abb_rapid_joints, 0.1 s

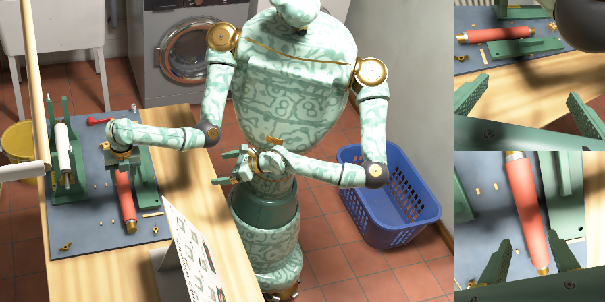R joints 51 -11 53 90 11 -143 -34, 450 -427 133, 0 0 -100, -54 84 0, 50. L joints 63 21 -91 110 70 -36 8, 330 -137 173, 0 -85 -53, -100 -1 1, 110. Torso joints 438. Base. Camera 1549 125 1532, -69 -14 -71, -29 95 9
T_ROB_R: MoveAbsJ [50.7,-10.9,53.1,90.2,10.5,-142.5,-33.9], vmax, fine, tool0;
T_ROB_R: g_MoveTo 50.2;
T_ROB_L: MoveAbsJ [62.9,21.0,-90.9,109.6,70.1,-35.7,8.0], vmax, fine, tool0;
T_ROB_L: g_MoveTo 110.0;
Set_torso [438.0];
Set_base [0.0,0.0,0.0];

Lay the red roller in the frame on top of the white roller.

T_ROB_R: MoveAbsJ [47.9,-10.3,52.2,88.7,11.2,-139.1,-34.2], vmax, fine, tool0;
T_ROB_L: MoveAbsJ [62.9,21.0,-90.8,109.5,70.1,-35.8,8.1], vmax, fine, tool0;
Set_base [0.2,-0.1,0.0];
